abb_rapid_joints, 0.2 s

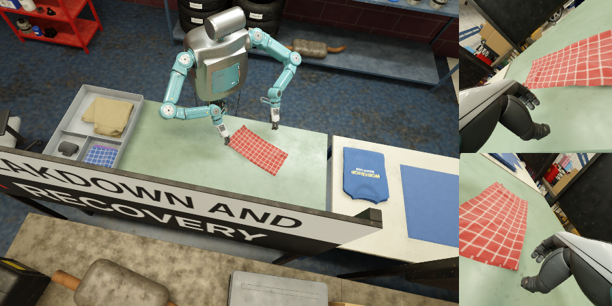R joints 67 48 -97 124 19 -75 89, 424 -167 63, 2 0 -100, 100 2 2, 43, tips 15 18 124, 21 76 126, 4 76 126. L joints 55 50 -76 113 28 -59 56, 475 177 64, 3 0 -100, -96 28 -3, 44, tips 15 -18 124, 21 -76 126, 4 -76 125. Torso joints 355. Base. Camera 1188 -640 1585, -38 26 -89, 49 87 5
T_ROB_R: MoveAbsJ [66.7,48.0,-96.6,124.0,18.9,-74.7,88.8], vmax, fine, tool0;
T_ROB_R: g_MoveTo 43.4;
T_ROB_R: Set_thumb [14.8,17.7,124.5];
T_ROB_R: Set_index [21.2,76.1,125.5];
T_ROB_R: Set_middle [4.2,76.1,125.5];
T_ROB_L: MoveAbsJ [54.6,49.8,-75.6,113.1,28.4,-59.0,55.8], vmax, fine, tool0;
T_ROB_L: g_MoveTo 43.6;
T_ROB_L: Set_thumb [14.8,-17.5,124.5];
T_ROB_L: Set_index [20.8,-76.2,125.6];
T_ROB_L: Set_middle [3.8,-76.1,125.2];
Set_torso [354.7];
Set_base [0.0,0.0,0.0];

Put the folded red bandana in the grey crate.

T_ROB_R: MoveAbsJ [66.7,47.8,-96.6,124.0,18.9,-74.8,88.9], vmax, fine, tool0;
T_ROB_R: g_MoveTo 43.5;
T_ROB_R: Set_thumb [14.9,17.4,124.5];
T_ROB_R: Set_index [21.1,76.2,125.5];
T_ROB_R: Set_middle [4.3,76.2,125.5];
T_ROB_L: MoveAbsJ [54.6,49.9,-75.6,113.0,28.5,-58.9,55.7], vmax, fine, tool0;
T_ROB_L: g_MoveTo 44.0;
T_ROB_L: Set_thumb [15.0,-16.9,124.5];
T_ROB_L: Set_index [20.7,-76.2,125.6];
T_ROB_L: Set_middle [3.9,-75.5,125.2];
Set_base [-0.1,-33.4,3.4];
